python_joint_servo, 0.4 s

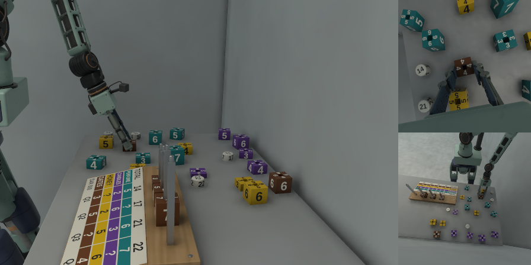R joints -70 49 -30 138 -3 -18 59, 383 186 831, 44 -3 -90, -8 -100 -1, 43. Torso joints 416. Base. Camera 308 -993 1197, 25 93 -27, 97 -25 4
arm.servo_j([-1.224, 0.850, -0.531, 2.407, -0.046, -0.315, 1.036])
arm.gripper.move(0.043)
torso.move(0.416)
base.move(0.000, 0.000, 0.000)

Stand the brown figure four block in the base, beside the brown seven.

arm.servo_j([-1.214, 0.809, -0.543, 2.420, -0.065, -0.298, 1.020])
arm.gripper.move(0.032)
